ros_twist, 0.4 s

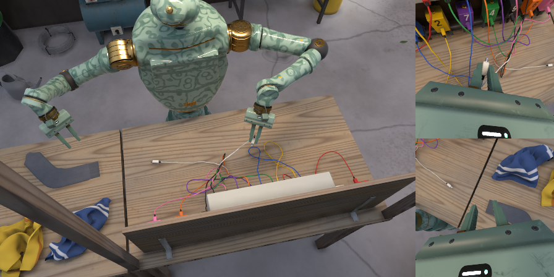R 319 -493 263, 42 30 -86, 57 -82 -1, 34. L 442 216 230, 50 -29 -81, -50 -87 0, 13. Base. Camera 1003 -79 1320, -48 9 -87, 20 98 -1

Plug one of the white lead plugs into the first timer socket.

right_twist: {linear: {x: 0.000, y: 0.000, z: 0.000}, angular: {x: 0.00, y: 0.00, z: 0.00}}
right_gripper: {position: 0.034}
left_twist: {linear: {x: 0.078, y: 0.096, z: 0.040}, angular: {x: 0.03, y: 0.07, z: 0.34}}
left_gripper: {position: 0.000}
cmd_vel: {linear: {x: 0.000, y: 0.000}, angular: {z: 0.000}}
